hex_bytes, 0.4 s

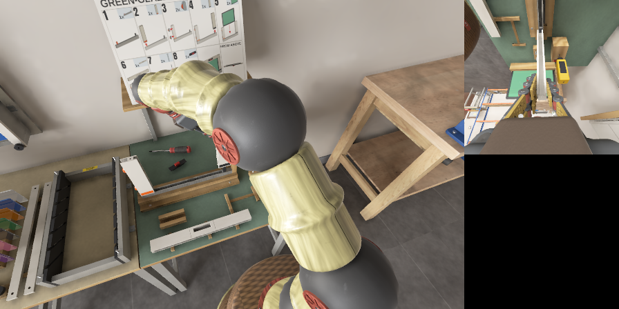R -43 568 546, 61 77 20, -33 1 94, 18. Base. Head -19 52. Camera 867, 0 79 62, 100 0 0

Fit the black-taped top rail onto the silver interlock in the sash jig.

80181B88A8157FC815FD7800800800800800
